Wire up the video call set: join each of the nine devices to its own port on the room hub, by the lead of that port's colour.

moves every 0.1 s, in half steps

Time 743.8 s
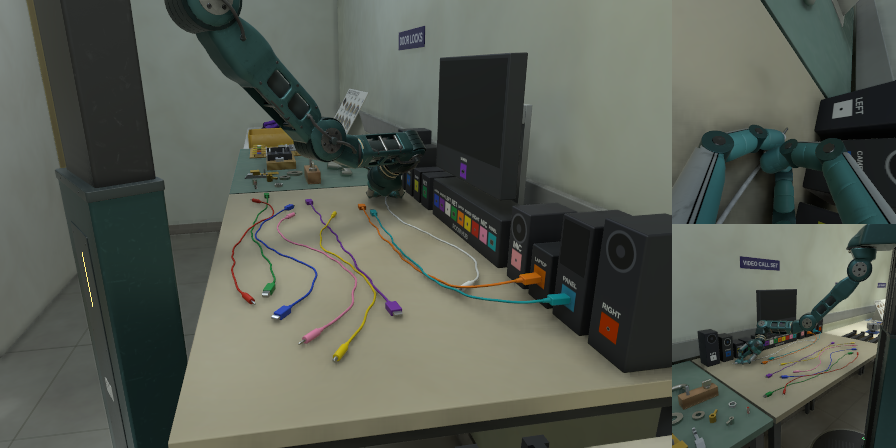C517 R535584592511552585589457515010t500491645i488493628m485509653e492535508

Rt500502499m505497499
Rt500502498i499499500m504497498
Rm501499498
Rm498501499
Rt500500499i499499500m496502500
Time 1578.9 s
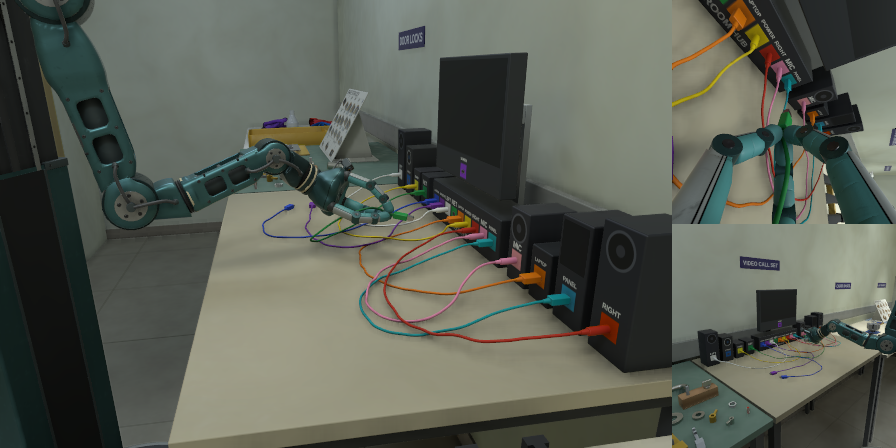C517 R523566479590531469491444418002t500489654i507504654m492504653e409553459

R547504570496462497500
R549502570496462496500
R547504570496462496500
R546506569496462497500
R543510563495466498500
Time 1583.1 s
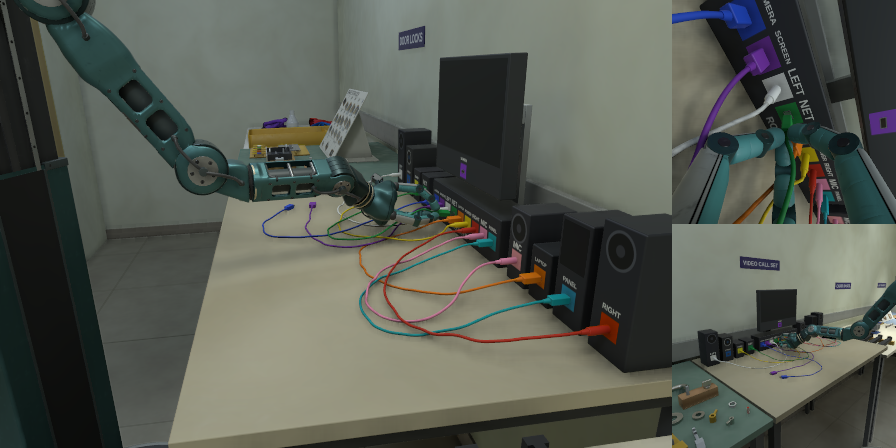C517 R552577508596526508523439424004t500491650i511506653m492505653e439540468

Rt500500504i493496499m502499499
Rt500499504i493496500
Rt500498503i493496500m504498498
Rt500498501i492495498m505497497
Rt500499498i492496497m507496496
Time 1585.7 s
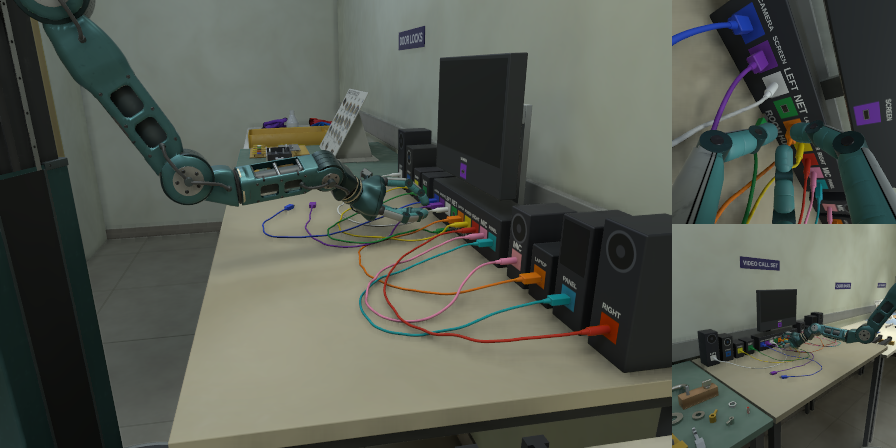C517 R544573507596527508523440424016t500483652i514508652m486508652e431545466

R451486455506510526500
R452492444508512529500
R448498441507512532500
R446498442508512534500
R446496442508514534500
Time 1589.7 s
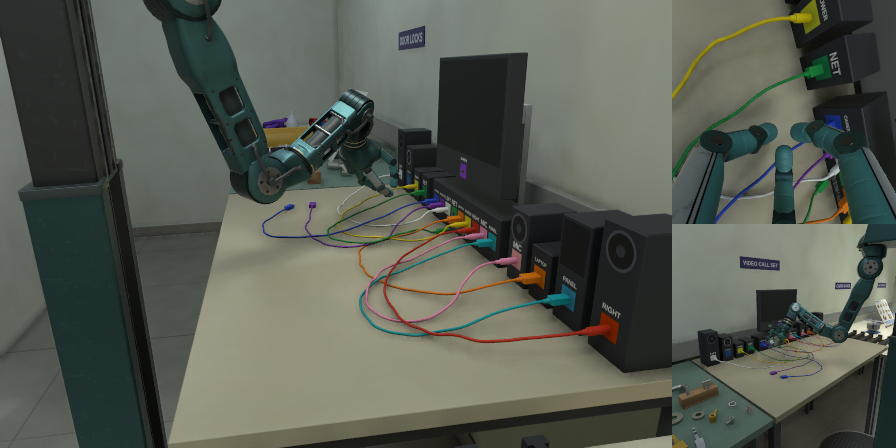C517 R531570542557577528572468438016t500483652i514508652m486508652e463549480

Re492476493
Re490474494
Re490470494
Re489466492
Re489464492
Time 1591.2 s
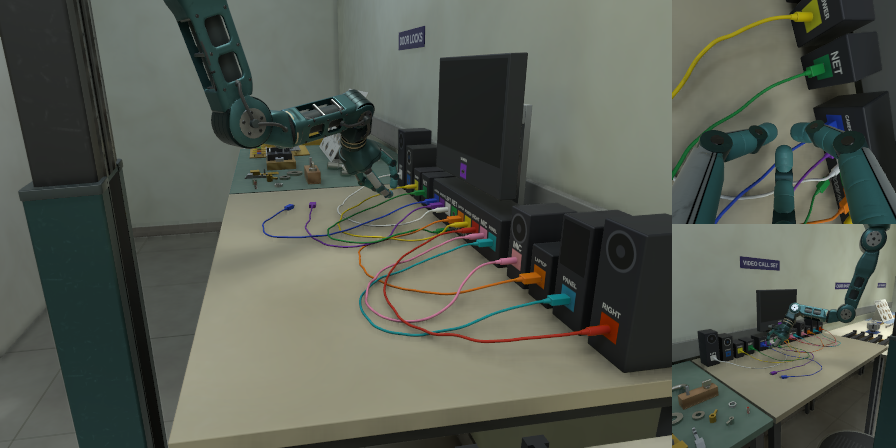C517 R531570542557577528572469439016t500483652i514508652m486508652e458522476

R500500500
R500500500e500490500
hold
hold
hold
hold
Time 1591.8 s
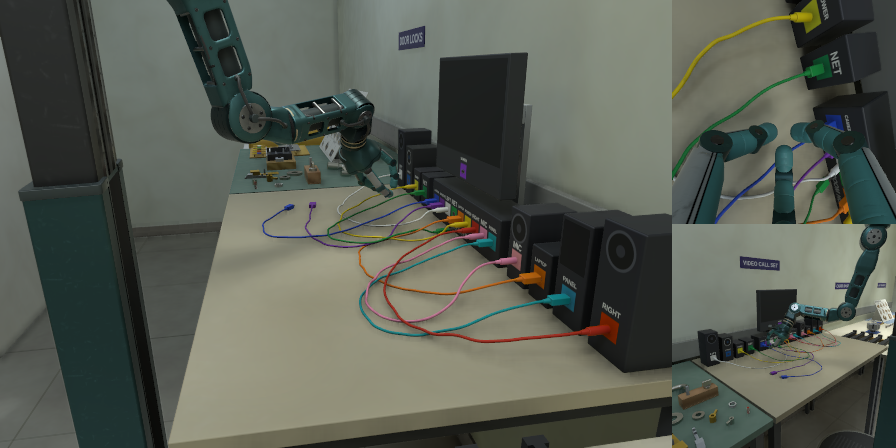C517 R531570542557577528572469439016t500483652i514508652m486508652e458519476

R504502489498502505500
R508504476496506511500
R511506461494508519500
R513506451492508524500
R518506442489510528500
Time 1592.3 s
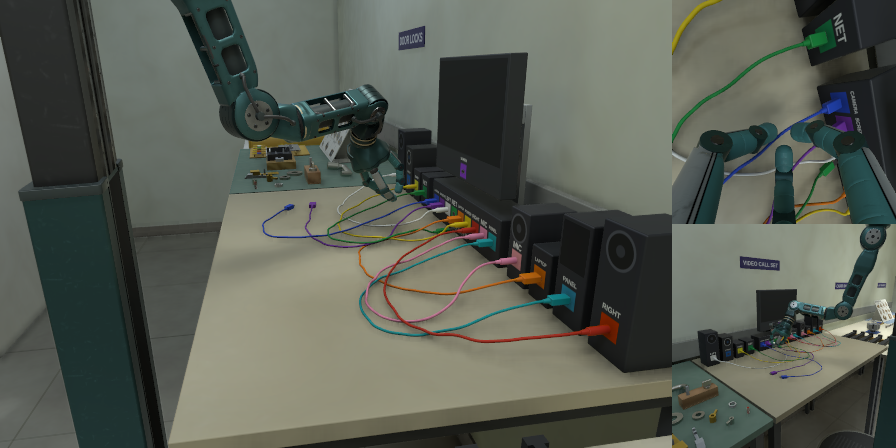C517 R533571533547586521573476436016t500483652i514508652m486508652e461518476

R519508435488514530500
R520510429489514532500
R519512427490514534500
R518516428488514535500
R518518433489514532500
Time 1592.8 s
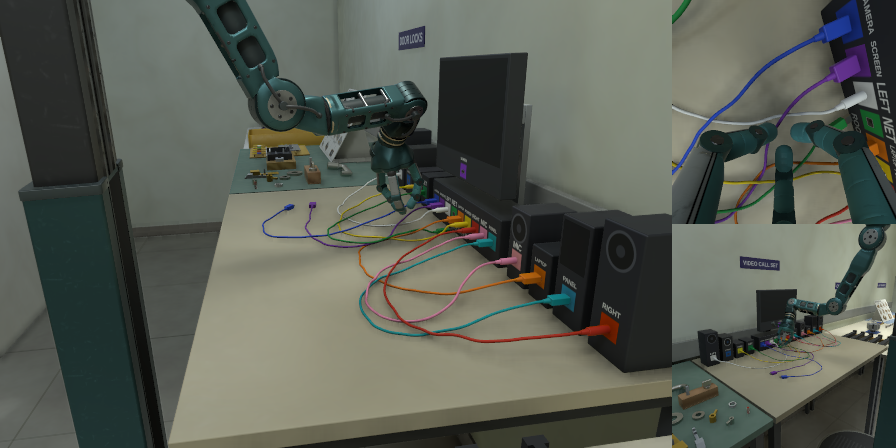C517 R537574514520598508569491429016t500483652i514508652m486508652e474514475

R519520441489512528500
R520520450491510522500
R516516461493508517500
R511510472495506512500
R506506486
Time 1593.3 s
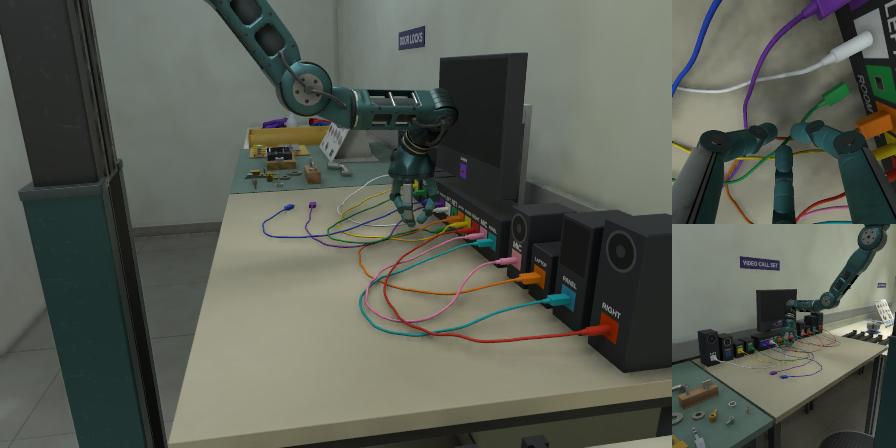C517 R541578503505600501565498424016t500483652i514508652m486508652e486508474

hold
R500502500500500500500
hold
Ri506504500
Ri506503499
Ri506504499
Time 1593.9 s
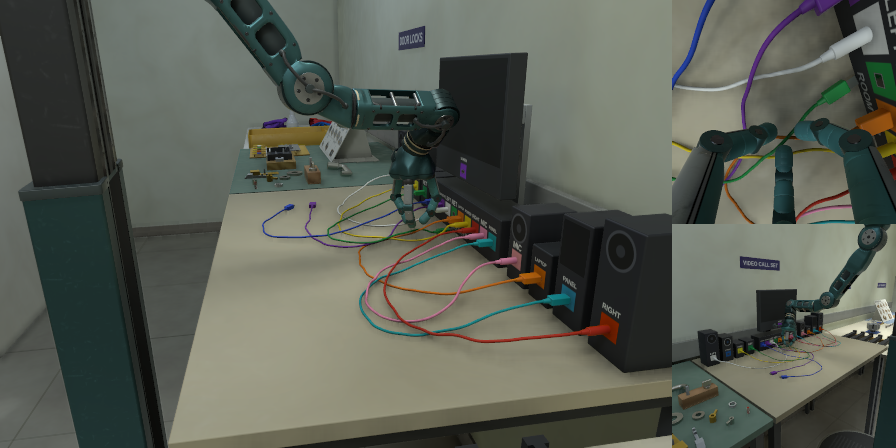C517 R541578502504600501565498424019t500483652i518510652m486508652e487507474

Ri508504500
Ri509505501
Ri510506501
Ri510506501
Ri510506500
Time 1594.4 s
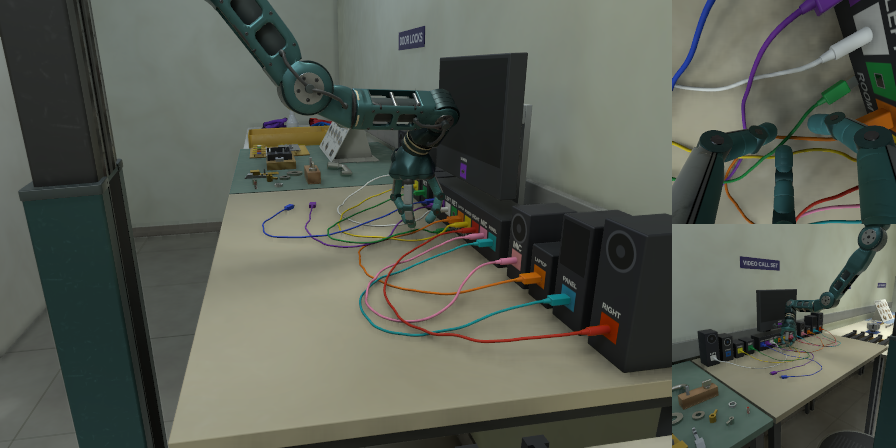C517 R541578503504600501565498424029t500483652i531518652m486508652e487508474

Ri508505500
hold
hold
hold
R508504512500514500500
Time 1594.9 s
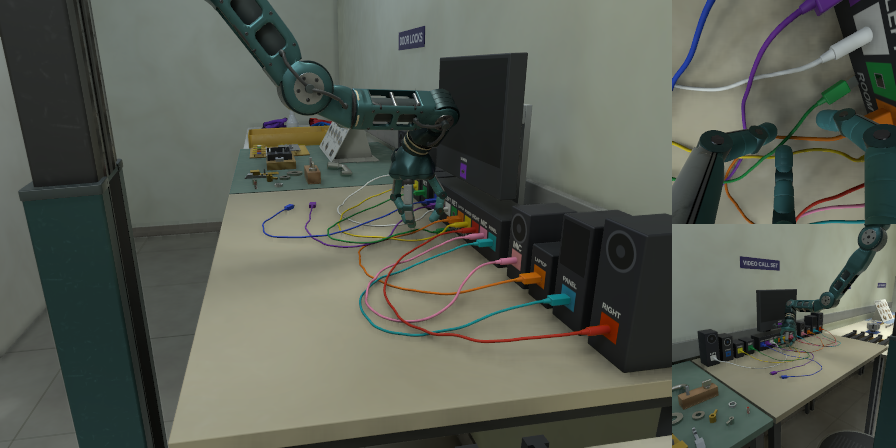C517 R541578502504600501565498424035t500483652i538522652m486508652e487508474

R515508521500526500500
R519512524501532497500
R515516517500532496500
R511516512500528496500
R507516510500522496500
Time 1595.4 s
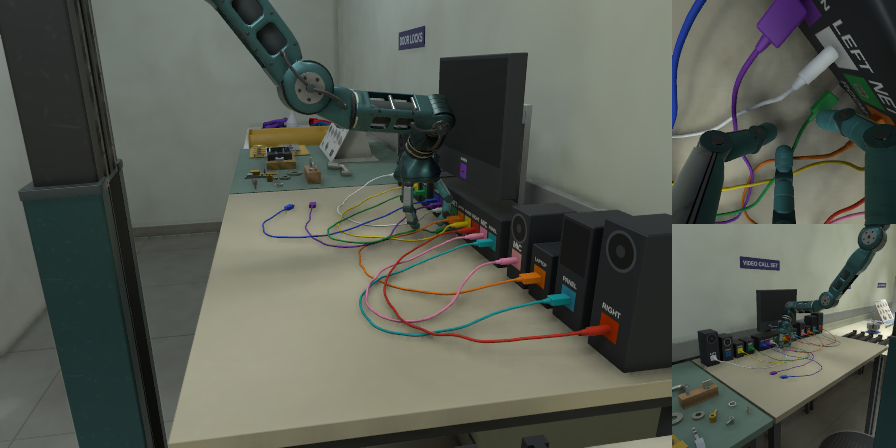C517 R545581507506600499541496409035t500483652i538522652m486508652e487507476

R504512504501512497500
R501510502
R502508499
R500506500
R497504499500498500500
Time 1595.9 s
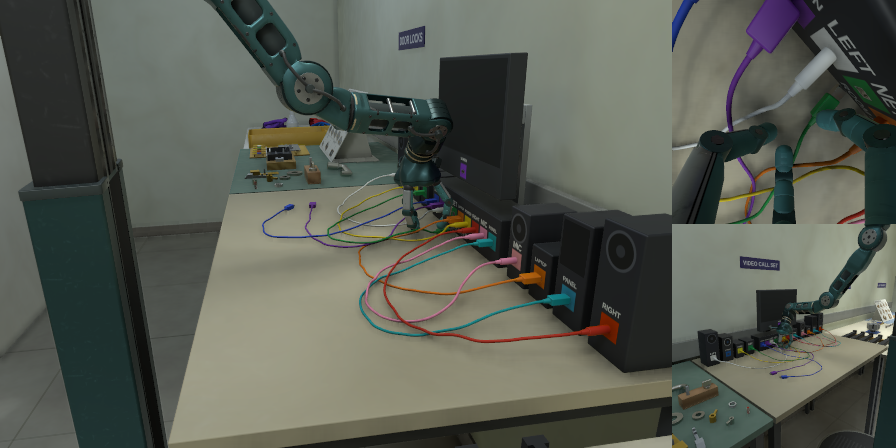C517 R545583508507600499538496408035t500483652i538522652m486508652e486508476

R491502500501496502500
R484500499500492504500
R481500498500490504500
R479500499501488506500
R475500499501486506500
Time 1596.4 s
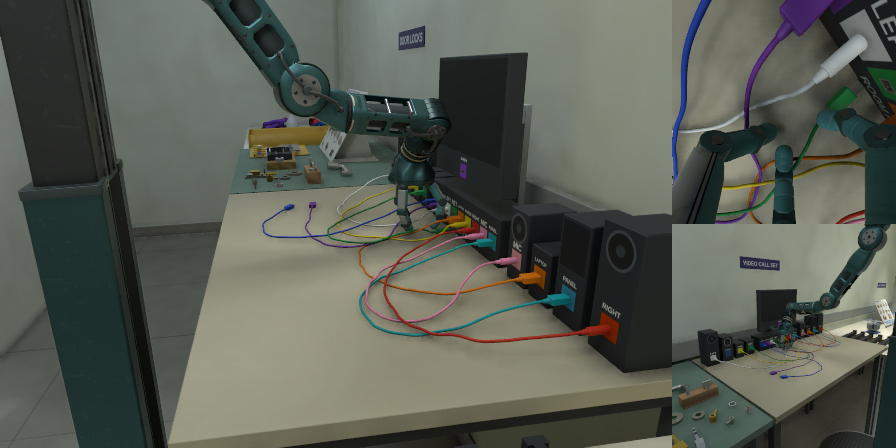C517 R541582508503600500546499411035t500483652i539522652m486508652e485508475

R474500497499484507500
R472500498500484509500
R475500499500486509500
R477500498499488507500
R481500498498490505500
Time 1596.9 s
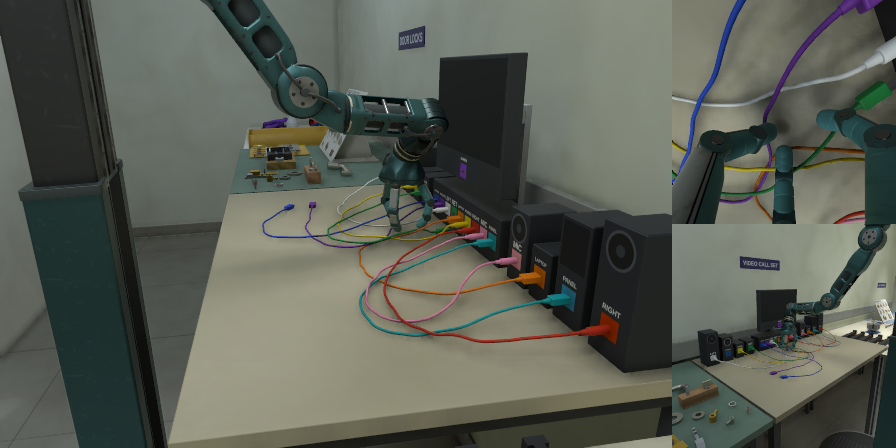C517 R534582507497600500557501418035t500483652i539522652m486508652e484509476

R487500500500492504500
R493496499500494500500
R499492498500494496500
R511492499501492493500
R521496501502492490500
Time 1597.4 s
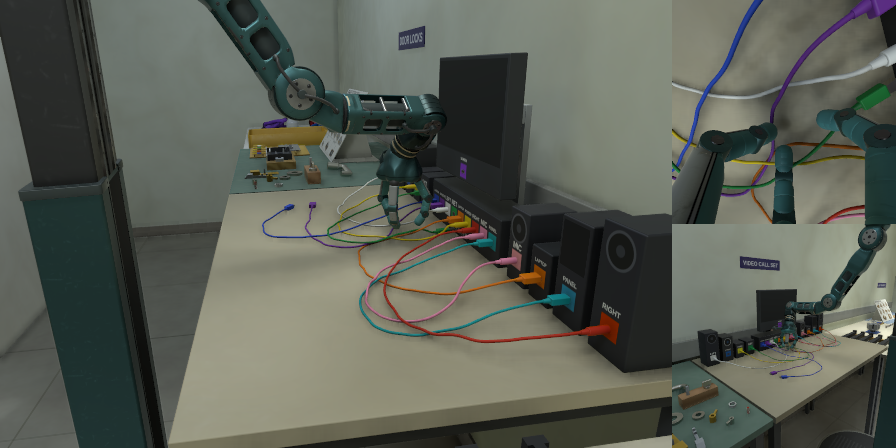C517 R534580507500600500562500422035t500483652i539522652m486508652e483510476

R530500503502492490500
R531502504501492493500
R521502503500494496500
hold
hold
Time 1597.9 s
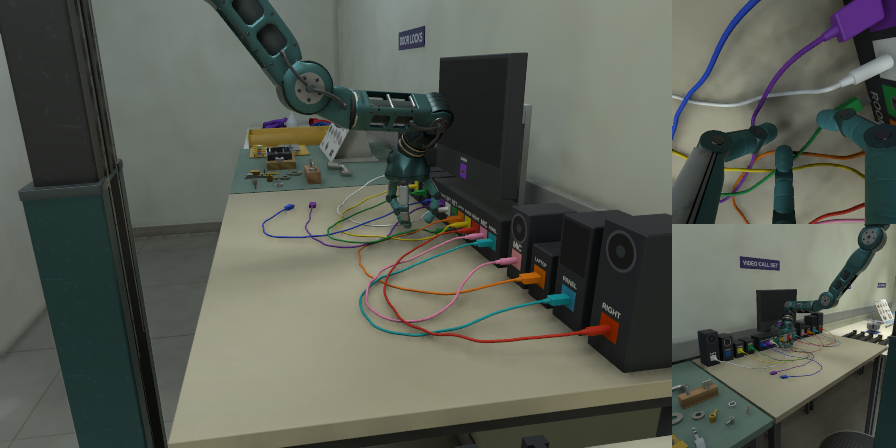C517 R539580508504600500566498425035t500483652i539522652m486508652e486507476

hold
R500502500
R504502500500502500500
R517506498502516499500
R530508496501530497500
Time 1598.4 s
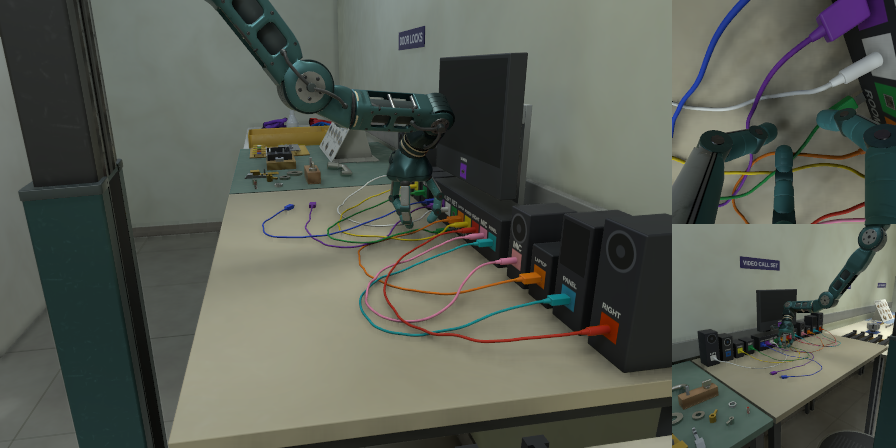C517 R541580507505600501560498420035t500483652i539522652m486508652e487507476

R530510496501534497500
R523510502499534498500
R513512504500528500500
R505510506500520500500
R503510505502512499500
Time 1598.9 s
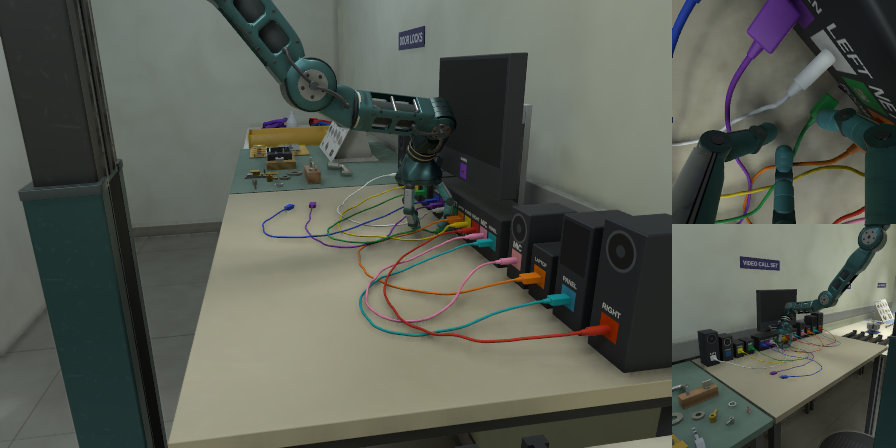C517 R546582508505600499540497408035t500483652i539522652m486508652e488506476

R499510503
hold
R497508499
Ri499500501
R499508498498500501500
Ri499499502
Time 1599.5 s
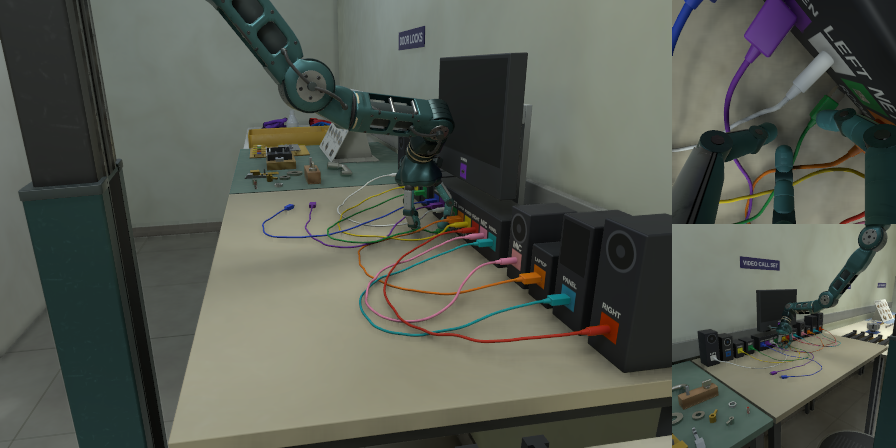C517 R546583508507600500538497407035t500483652i538522652m486508652e488507476

R497508499
R497508499499498503500i501500502
R495508498i502501501
R493508499500496504500
R486506498501494506500i503502499
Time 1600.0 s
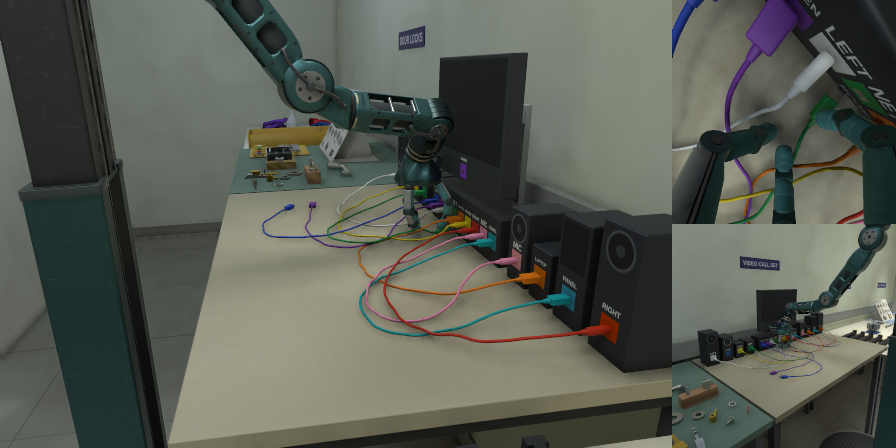C517 R546583508507600499538496408035t500483652i538522653m486508652e487507476

R481506498500490509500i502501498
R477506498501488511500
R472502498501484511500i496498498
R470502497501484511500i493496499
R470500497499484512500i494496500
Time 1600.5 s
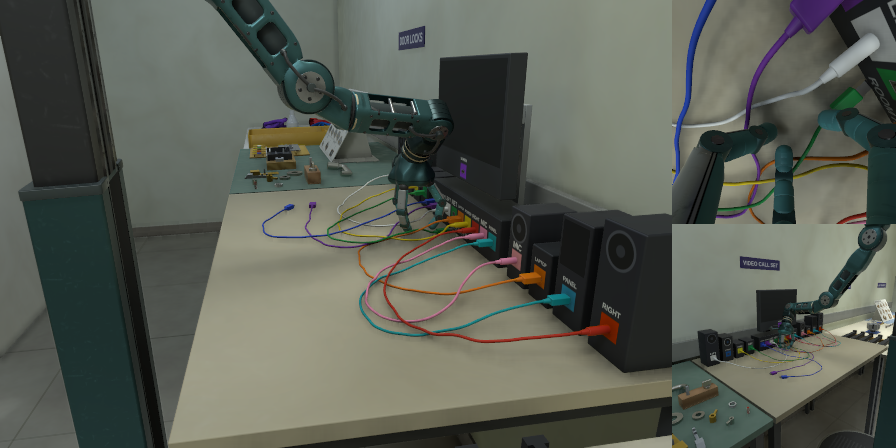C517 R540583508501600500547500412036t500483652i540523651m486508652e487507476

R472500498498484510500i499499501
R475498499500484509500i502501502
R479500499499488507500
R486500498498490505500
R491502500
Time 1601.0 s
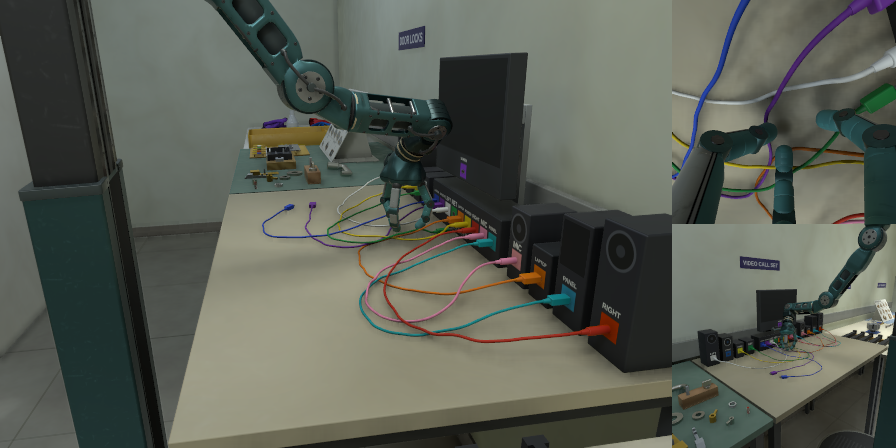C517 R533582507493600499559503419035t500483652i538522653m486508652e487507477

R497502499501498502500
hold
hold
R500488500
R500478500
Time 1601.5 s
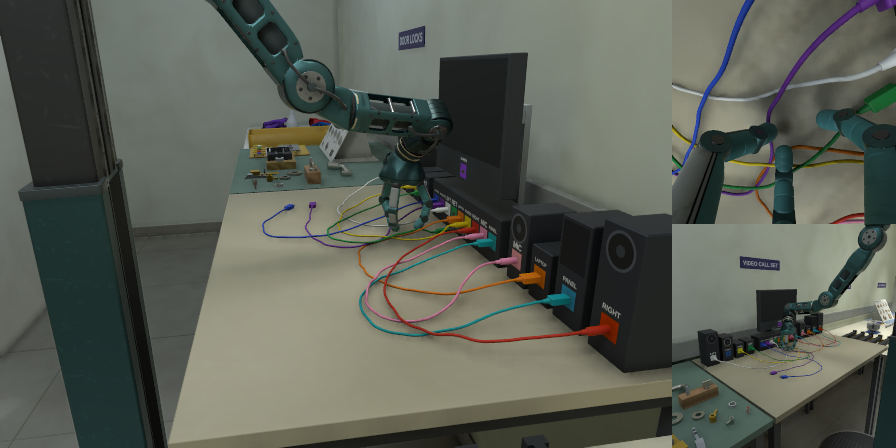C517 R533581507492600499559504420035t500483652i538522653m486508652e487507476

R500482500501500497500
R502494499501500493500
R504500498501500493500
R504502500501498493500
R506502499501498493500
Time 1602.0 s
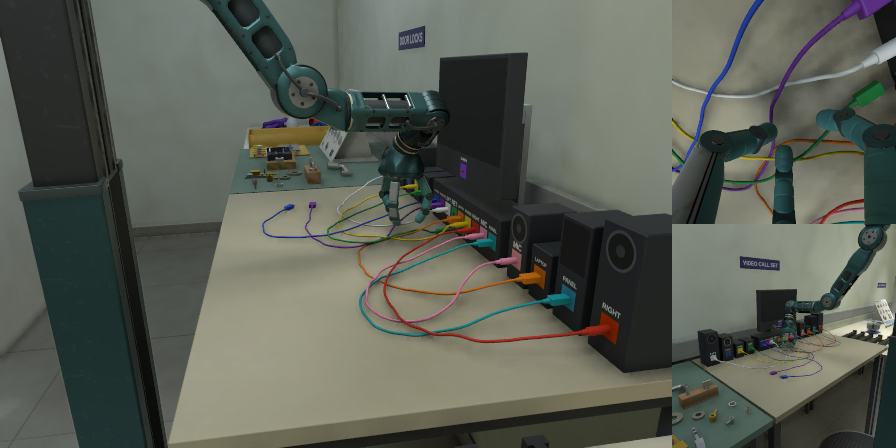C517 R534578507497600500560502420035t500483652i538522653m486508652e484509476

R504502500501498493500
R504502498503500492500
R502502499502500490500
R504500498500498491500
R504500500501498493500
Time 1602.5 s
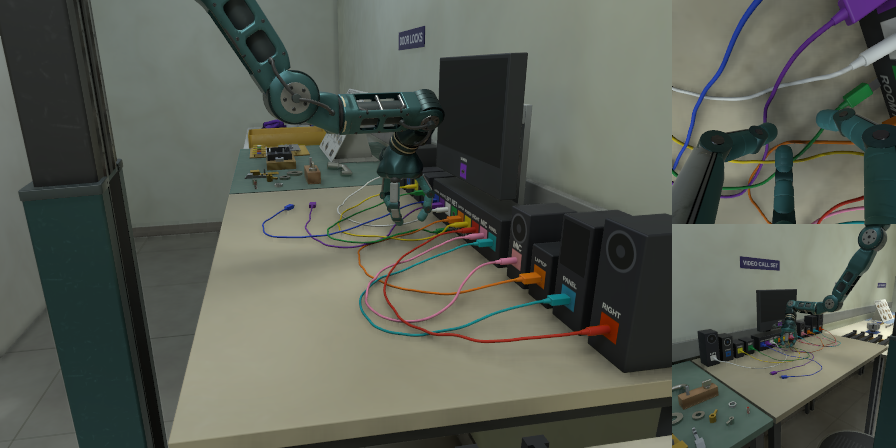C517 R535578507505600501561498421035t500483652i538522653m486508652e480511475

R504502498501500493500
R504502498503500492500
R504502498503498492500
R504502498501498493500
R504502498501498493500
